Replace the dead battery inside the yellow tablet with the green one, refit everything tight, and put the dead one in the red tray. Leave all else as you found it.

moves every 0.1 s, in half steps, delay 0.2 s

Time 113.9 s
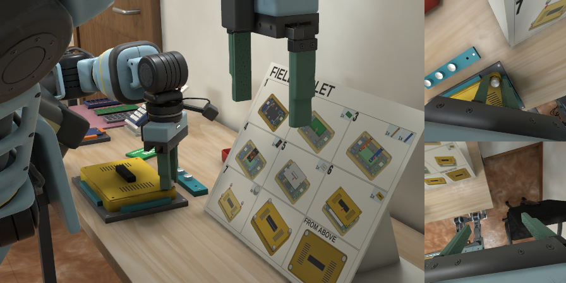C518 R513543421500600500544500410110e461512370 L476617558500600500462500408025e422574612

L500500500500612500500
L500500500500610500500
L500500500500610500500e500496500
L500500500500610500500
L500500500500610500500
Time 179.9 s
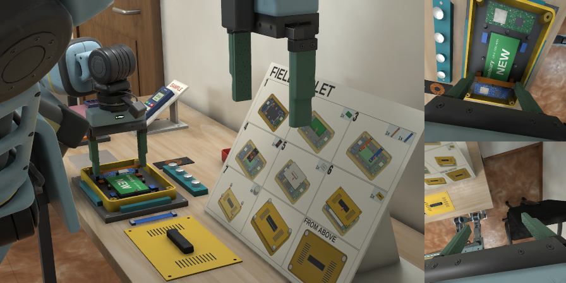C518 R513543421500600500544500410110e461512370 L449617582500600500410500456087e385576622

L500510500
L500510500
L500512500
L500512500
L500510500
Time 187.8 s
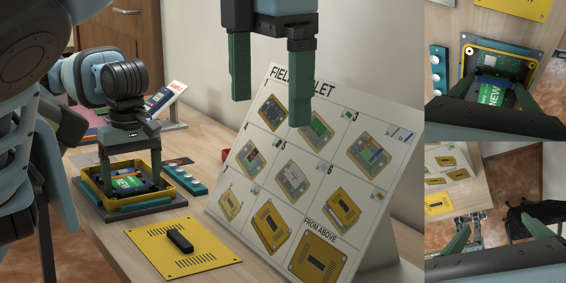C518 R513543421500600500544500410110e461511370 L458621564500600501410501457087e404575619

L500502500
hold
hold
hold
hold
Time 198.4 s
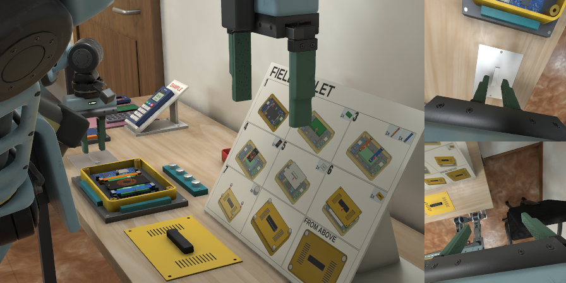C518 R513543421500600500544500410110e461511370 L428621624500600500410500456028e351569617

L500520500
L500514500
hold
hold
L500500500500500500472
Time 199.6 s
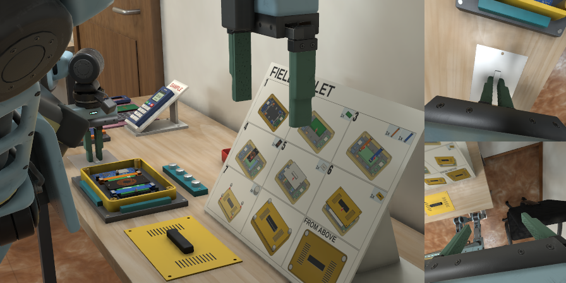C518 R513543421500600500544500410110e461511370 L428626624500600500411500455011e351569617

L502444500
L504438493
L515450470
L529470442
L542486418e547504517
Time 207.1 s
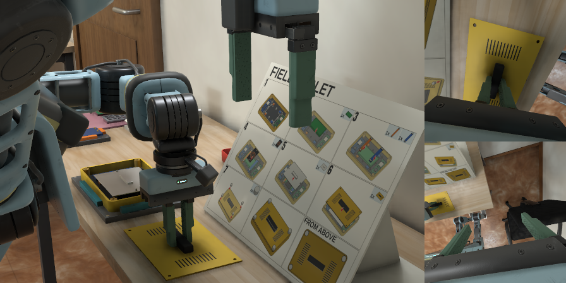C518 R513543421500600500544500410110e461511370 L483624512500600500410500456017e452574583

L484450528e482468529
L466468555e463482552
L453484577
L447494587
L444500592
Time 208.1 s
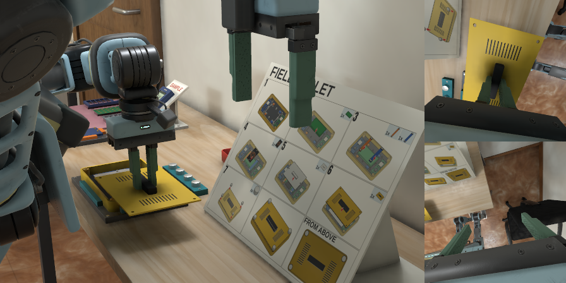C518 R513543421500600500544500410110e461511370 L465610543501600500410500456017e427569609

L447504587
L451510580
L464520556
L481528531
L493520512
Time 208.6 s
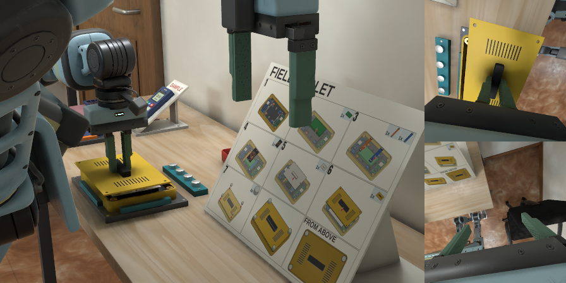C518 R513543421500600500544500410110e461511370 L451611566501600500410500456017e397570621

hold
hold
hold
L509500504
L516500506
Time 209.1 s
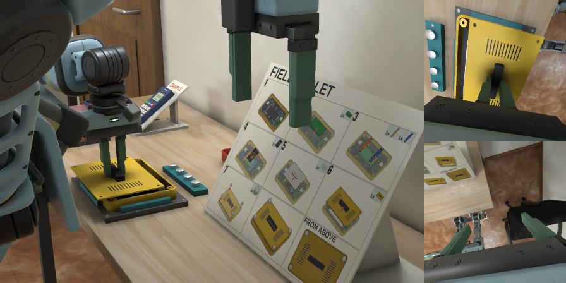C518 R513543421500600500544500410110e461511370 L448615571500600500410500456017e391572622

L518500508
L518502508
L514506507e508496498
L510510506
L505506503500500500500
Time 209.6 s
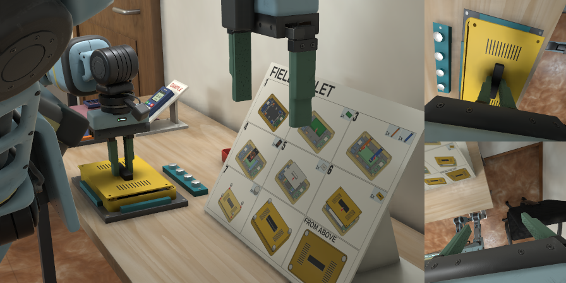C518 R513543421500600500544500410110e461511370 L452616572500600500410500456017e393572621

L502504500
hold
hold
hold
L500502500500500500513
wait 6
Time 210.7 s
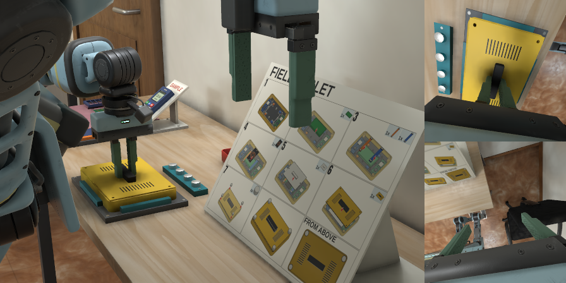C518 R513543421500600500544500410110e461511370 L453617573500600500410500456017e394572621

hold
L500496500
L506480501500496500500
L518464500500492500497
L549464500500480500500
L581476501500468500500
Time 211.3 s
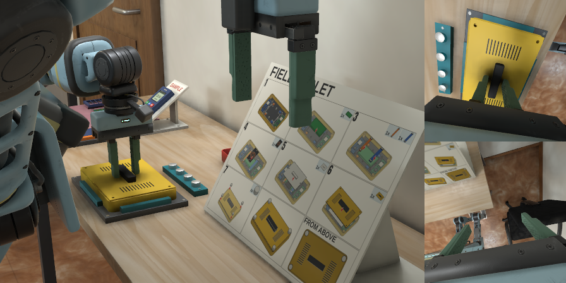C518 R513543421500600500544500410110e461511370 L454615573500600500411500455030e394572621

L599488501500464502500
L605498501500462500500e584492472
L603508502500462498500
L591520501501464498500
L560534500502476500500
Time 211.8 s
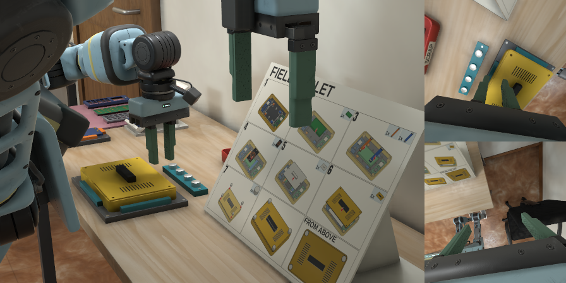C518 R513543421500600500544500410110e461511370 L475610573499600500426499433027e412569616

L527540502500488500500
L507528502500494498500
hold
hold
hold
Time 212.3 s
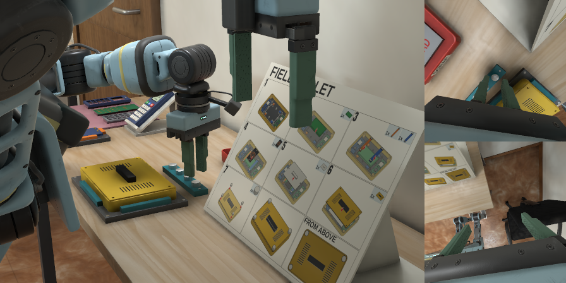C518 R513543421500600500544500410110e461511370 L488617573500600500440499420027e422572611

L500508500
L500518500
L500522500
L500520500
L500518500
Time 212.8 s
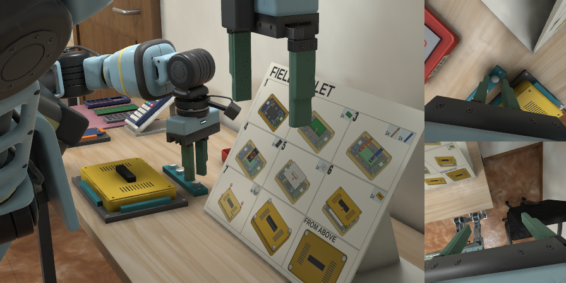C518 R513543421500600500544500410110e461511370 L488619573500600500441500420027e421573612

L500514500
L500508500
hold
hold
L500500500500500500482
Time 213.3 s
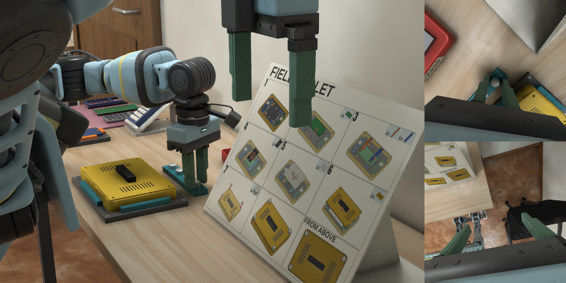C518 R513543421500600500544500410110e461511370 L488623573500600500441500420027e421575612

hold
hold
hold
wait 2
L500488500
L500474500
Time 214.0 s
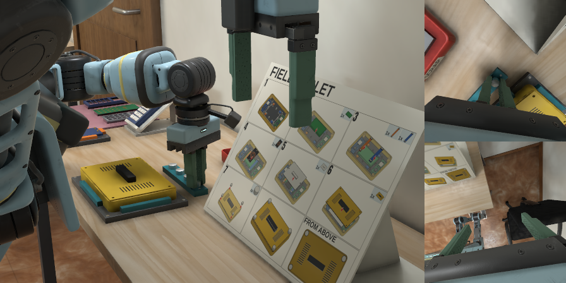C518 R513543421500600500544500410110e461511370 L488623573500600500441500420016e421575612

L500452500e506472499
L500438500500498500500e506464499
L500444500500484500500
L498460499500466502500
L494474493500438502500
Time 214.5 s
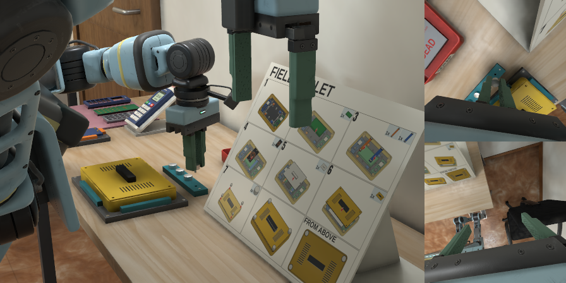C518 R513543421500600500544500410110e461511370 L488612573500600500442500419016e422570612

L490484486500412500500
L485490481502402500500e500492500
L482494478500400500500e498486500
L479496474500398500500
L477498471500398500500
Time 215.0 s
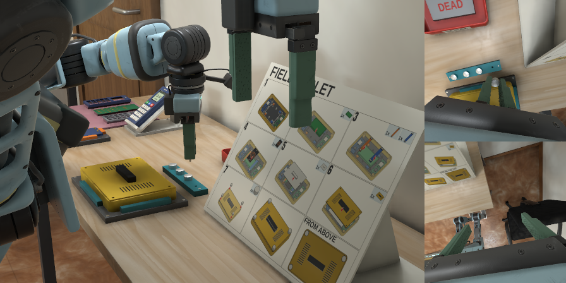C518 R513543421500600500544500410110e461511370 L486606570500600500508500400016e422567611

L478500470500398500500
L479502472500398500500
L479504474500400500500e498492500
L482506476500400500500
L485508481500398500500
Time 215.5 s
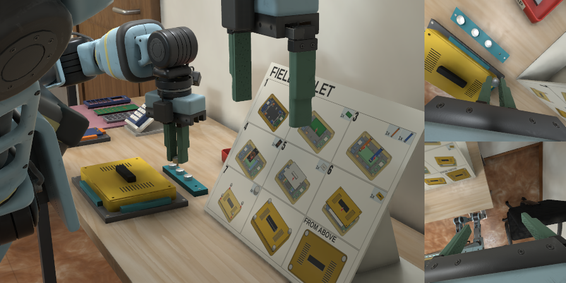C518 R513543421500600500544500410110e461511370 L480606562500600500585500448016e422566611

L488512484500402500500
L494516491500424500500
L497516495500450500500
L498512499500476500500
Le498492500
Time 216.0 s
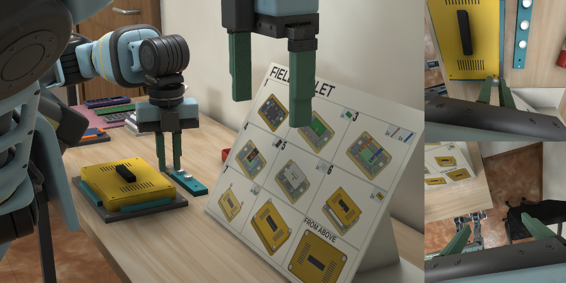C518 R513543421500600500544500410110e461511370 L477610558500600500597501526016e422566612

L500500500500498500500
hold
hold
hold
L500504500
L498506500
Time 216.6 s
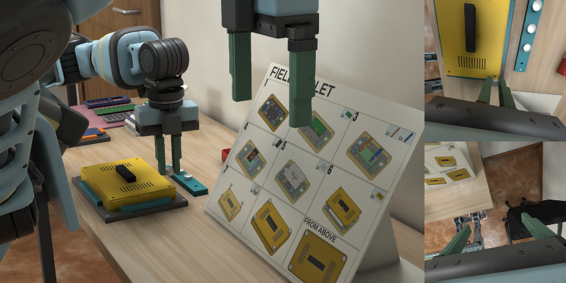C518 R513543421500600500544500410110e461511370 L476610558500600500595500532016e421566612

L498508500
L500510500
L500512500
L500510500
L500510500
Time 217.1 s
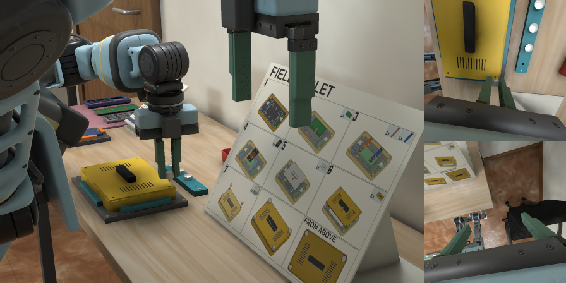C518 R513543421500600500544500410110e461511370 L476612558500600500595500532016e421567612

L500510500
L500510500
L500510500
L500512500
L500510500
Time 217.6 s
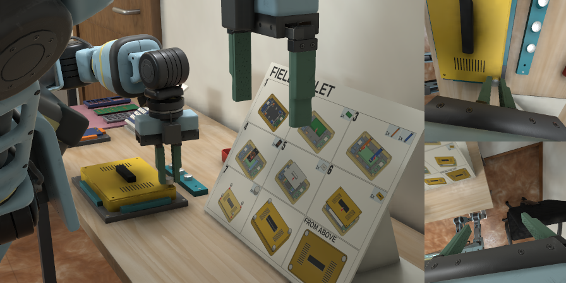C518 R513543421500600500544500410110e461511370 L476615558500600500595501532016e421568612

hold
L500508500
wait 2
L500508500500546500500
L500508500500594500500
L500506500500612500500
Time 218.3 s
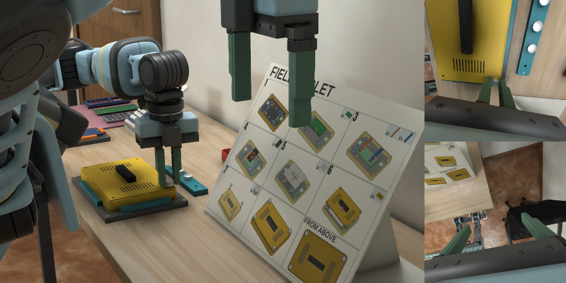C518 R513543421500600500544500410110e461511370 L476616558500600500596500529016e421569612

L500506500498614500500e500502500
L500506500498614500500
L500506500500614500500
L498506500500614500500e498502500
L498506500500614500500
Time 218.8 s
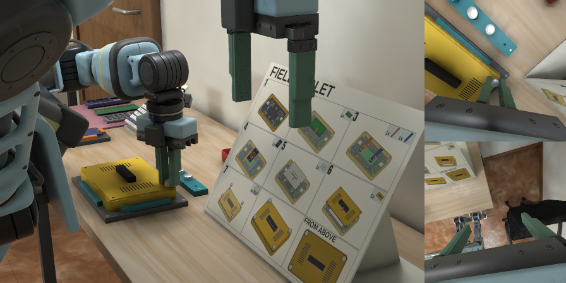C518 R513543421500600500544500410110e461511370 L476616558500600500575500434016e421570612

L498506500500614502500
L498506500500616502500e502502500
L498506500500616502500
L498506500500614502500
L498506500500614502500e500502500
